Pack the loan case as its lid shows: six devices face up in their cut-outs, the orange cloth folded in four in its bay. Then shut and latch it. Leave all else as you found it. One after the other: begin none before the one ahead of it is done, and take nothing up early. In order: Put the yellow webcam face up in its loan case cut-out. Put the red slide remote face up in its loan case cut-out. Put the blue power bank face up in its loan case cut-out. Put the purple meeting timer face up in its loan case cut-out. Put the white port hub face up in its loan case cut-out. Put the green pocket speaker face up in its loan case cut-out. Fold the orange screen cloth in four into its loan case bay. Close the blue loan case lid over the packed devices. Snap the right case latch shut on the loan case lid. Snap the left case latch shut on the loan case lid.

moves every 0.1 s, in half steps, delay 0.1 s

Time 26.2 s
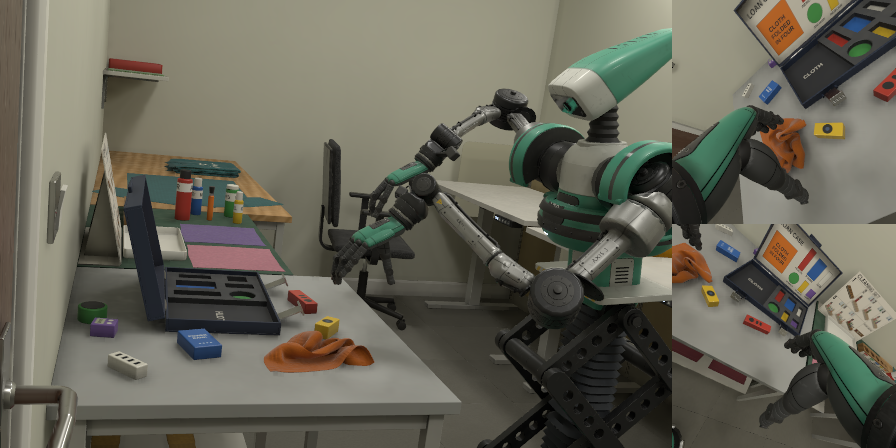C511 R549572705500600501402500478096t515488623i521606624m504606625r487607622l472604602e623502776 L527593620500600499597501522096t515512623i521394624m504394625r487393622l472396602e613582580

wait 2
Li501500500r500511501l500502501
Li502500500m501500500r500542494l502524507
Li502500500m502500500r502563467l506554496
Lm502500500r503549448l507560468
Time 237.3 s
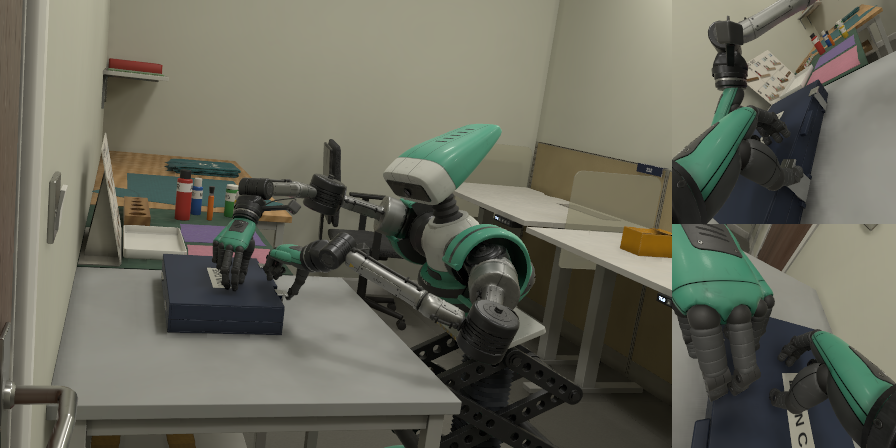C511 R459609647499600497473497404043t514519624i524576625m506577625r490540566l479539560e502572745 L484609648468588534560547436047t520486625i523424625m506424625r490460566l479461560e585603584

L477500491
Rt504495502 Lt489491499
Rt505494502 Lt488489499
Lt487488499
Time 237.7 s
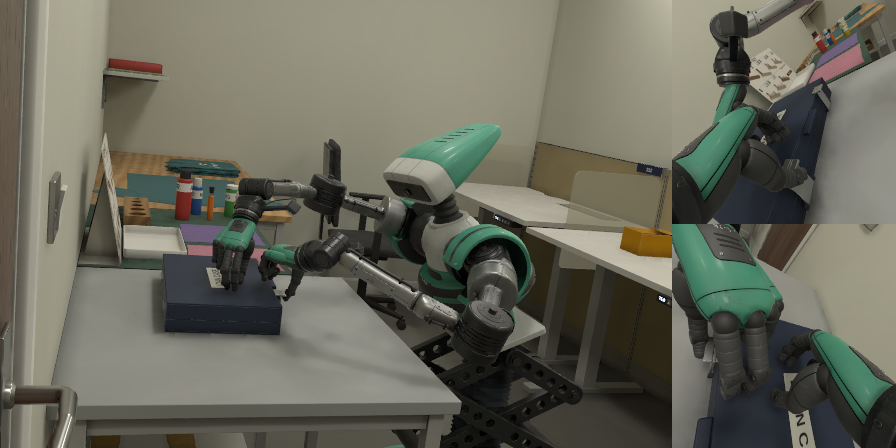C511 R459609647499600497474497404041t512520624i524576625m506577625r490540566l479539560e502572745 L481609647468588534561547436051t524490625i523424625m506424625r490460566l479461560e583604585

R498528499t506493501 L495500496t486486498
R498512499t507492501 L517500501t485485498
R498490499t507491501 L542496509t484485497
R500462500t507491501 L551482509498500499500t487486497
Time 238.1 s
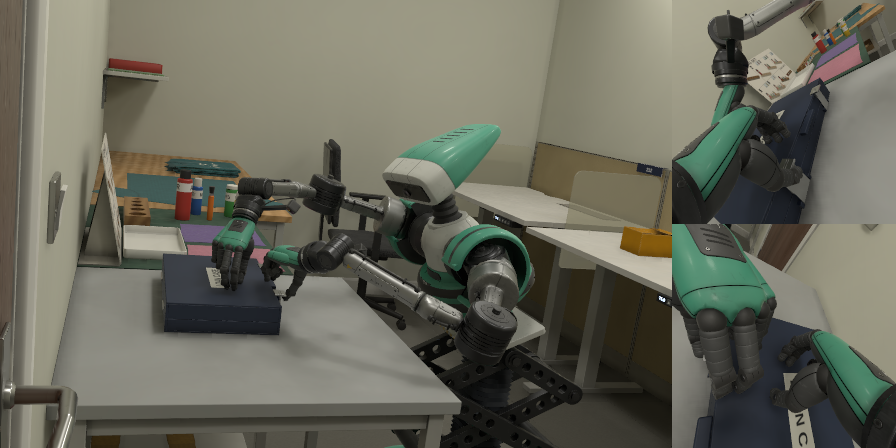C511 R459609647499600498474498404043t515519625i524576625m506577625r490540566l479539560e502572745 L484610648468588534561547436044t515483624i523424625m506424625r490460566l479461560e585603585

R503436508t502497500 L547464503496500498500t493491498
R507438532497502501500t497503499 L537450478491494491500t501500501
R508456557497506501500t496505499e498474570 L528446451486488482500t508508502
R512472581495506502500t496504499e497476605 L519444436482484478500t509509502
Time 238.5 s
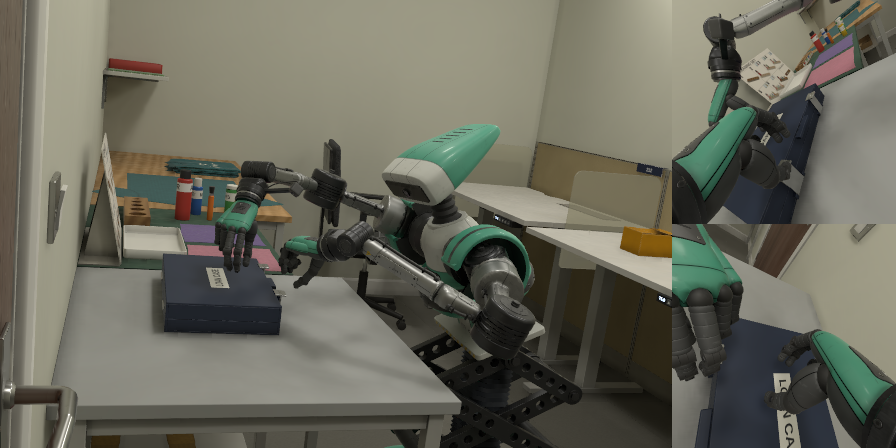C511 R460599651499600496473496404047t518514625i524576625m506577625r490540566l479539560e503569747 L492602645470591530565542436035t507474623i523424625m506424625r490460566l479461560e592598583

R516480596495506502500e501482618 L517442433480482477500t506507501
R516484605495508502500e506492618 L518440433480482477500
R516484605496508500500e516500612 L517444437481484480500e485484499
R517486603496506500500e523504606 L510466460488490488500e481484502
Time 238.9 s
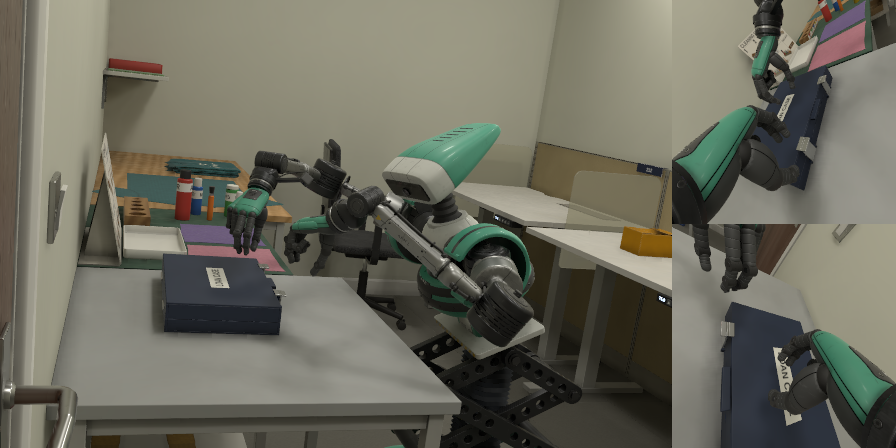C511 R463594671496600492467491406044t515517624i524576625m506577625r490540566l479539560e503565770 L497590631482597514578523441043t515482624i523424625m506424625r490460566l479461560e590593583

R515486603496506500500e529508602
R515484603496506500500e535512599
R516484605496508500500e540514592 L500500500498500499500
R516484605497508501500
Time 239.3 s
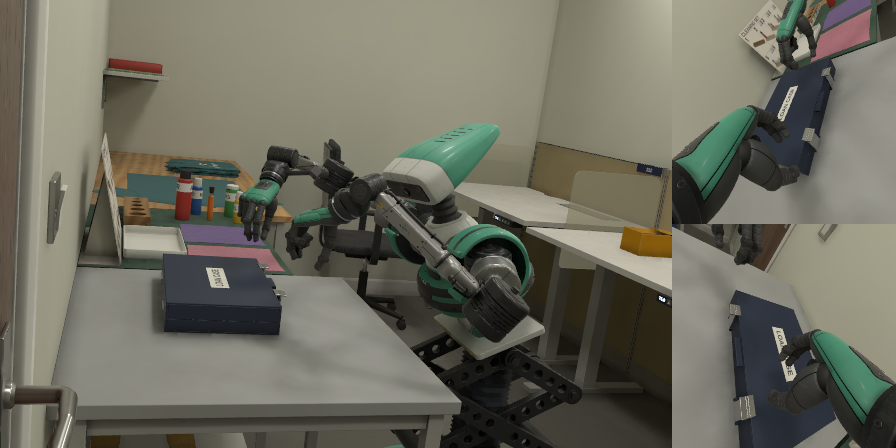C511 R466591692495599488463487408044t515517624i524576625m506577625r490540566l479539560e509566792 L498588627486598510580518443043t515482624i523424625m506424625r490460566l479461560e588591583

R516486605497506501500
R517482603495506502500
R516484596496506500500
R510490562498504499500
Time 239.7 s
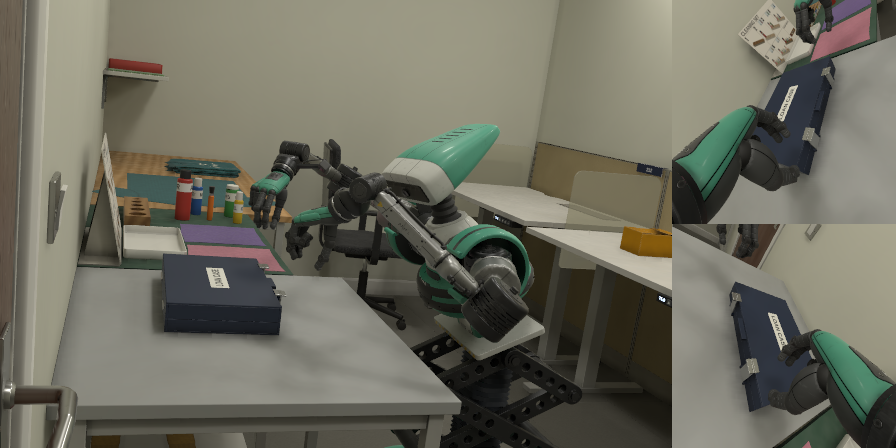C511 R470588713492598484459482411044t515517624i524576625m506577625r490540566l479539560e519571810 L498587627486599510580517443043t515482624i523424625m506424625r490460566l479461560e587591583

hold
R499500502
L500502500
hold
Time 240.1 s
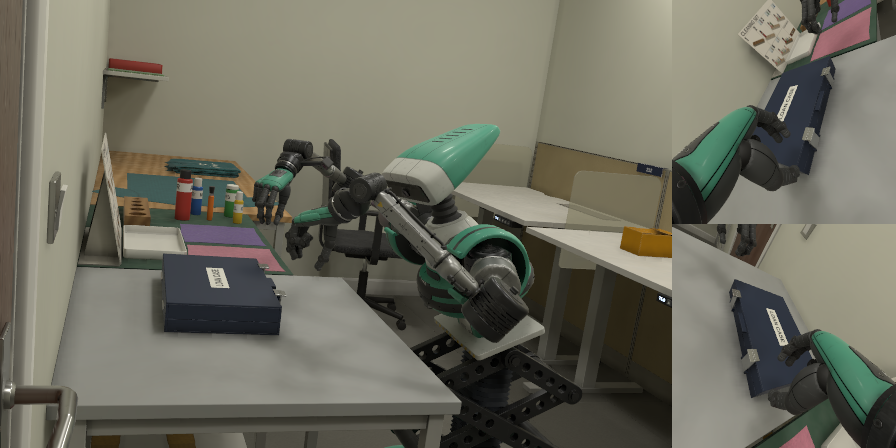C511 R471587718493598484458482411044t515517624i524576625m506577625r490540566l479539560e524574815 L498588627486599510580517443043t515482624i523424625m506424625r490460566l479461560e587591583

hold
R499500502 L501498503
R499500502
hold
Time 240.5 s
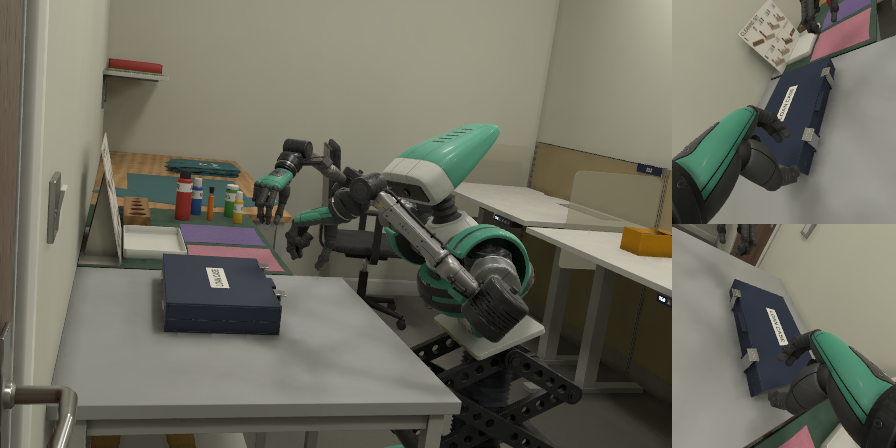C511 R470587719493598484458483411044t515517624i524576625m506577625r490540566l479539560e524574815 L498587628486599510580517443043t515482624i523424625m506424625r490460566l479461560e587591583

hold
hold
R493508455503498499500e478478472 L503522541514512513500
R487516407505494498500 L503546581525524527500
R483522381507492499500 L506564594529528532500
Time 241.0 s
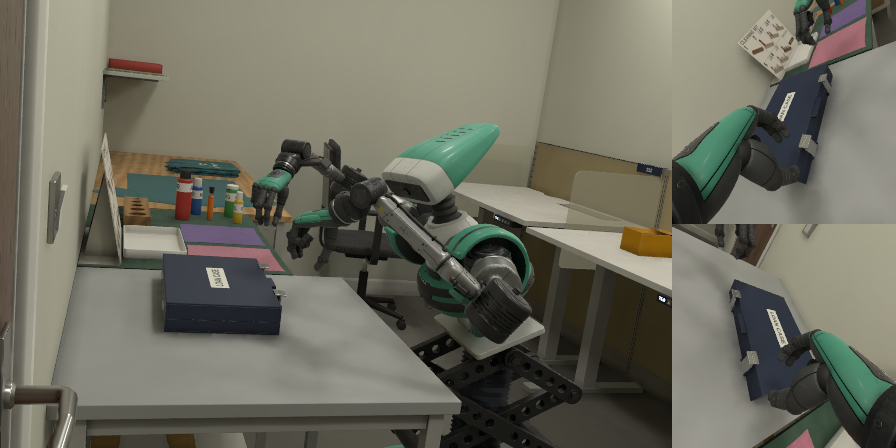C511 R469588713494599485459484410044t515517624i524576625m506577625r490540566l479539560e522572813 L498590634481597516576525440044t515482624i523424625m506424625r490460566l479461560e589592583

R482524380505492498500 L504568588528526529500
R481522382505492498500e446480399 L502582579519516520500
R481522382504492500500e452482391 L502590565509506509500
R483522381504492500500e460488388 L502562538
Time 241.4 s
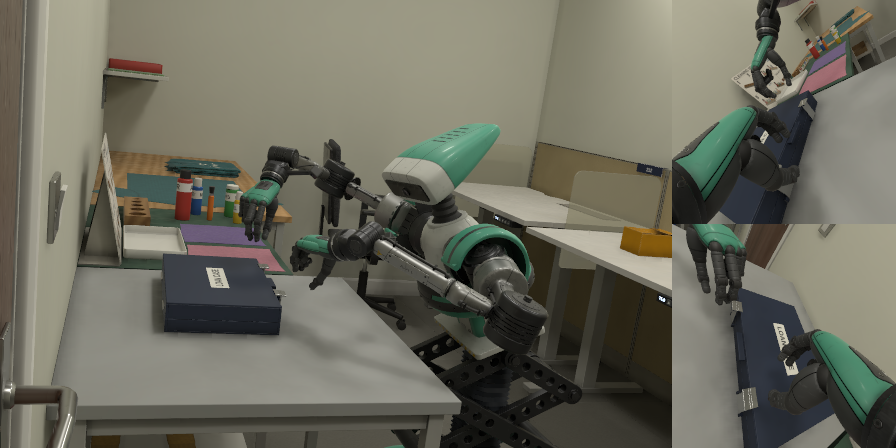C511 R466593689496599490464489407044t515517624i524576625m506577625r490540566l479539560e510567794 L498605651468589534560546435044t515482624i523424625m506424625r490460566l479461560e598596582

R483524381504492500500e468496385 L502524514
R481522382504492500500e476502378
R481522382505492498500e485508369
R482520380504492497500e498510364
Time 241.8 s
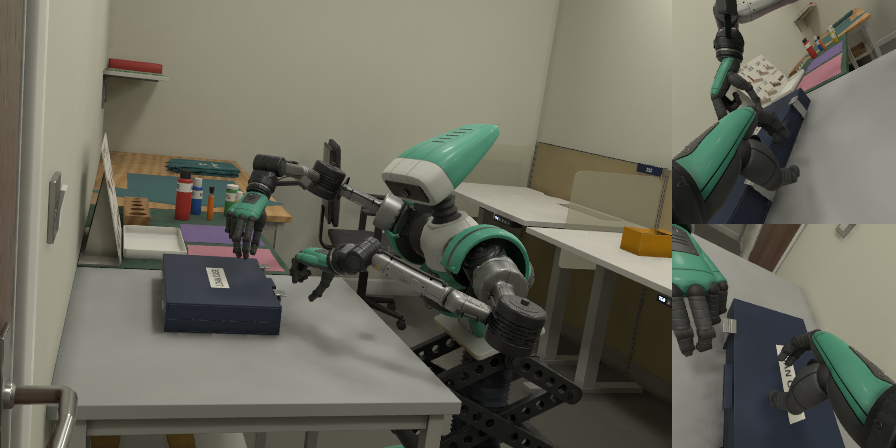C511 R461598665498600494469494405044t515517624i524576625m506577625r490540566l479539560e503566770 L498611654468588534560547435044t515482624i523424625m506424625r490460566l479461560e598598582

R484522388503492499500
R490514427502496501500
hold
hold
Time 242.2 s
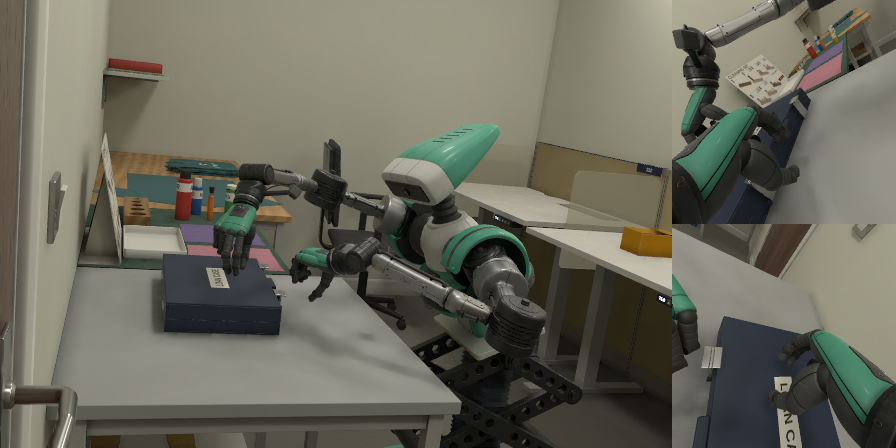C511 R459601647500600497473497404044t515517624i524576625m506577625r490540566l479539560e504568745 L498611654468588534560547435044t515482624i523424625m506424625r490460566l479461560e598597582

hold
R498514499 L484482488
R496530498 L466466477
R496538500500502500500 L459464474500502500500e461506503
